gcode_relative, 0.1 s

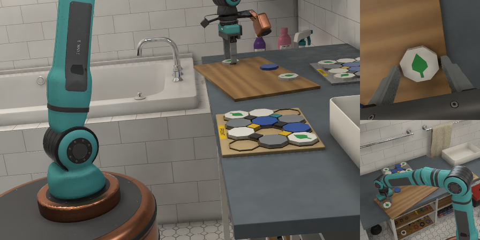R 677 183 31, 0 0 -100, 8 100 0, 65. Camera 16 -1504 415, 24 92 -32, 95 -29 -9

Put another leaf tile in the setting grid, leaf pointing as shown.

G91 G1 X0.1 Y-0.1 Z-0.7
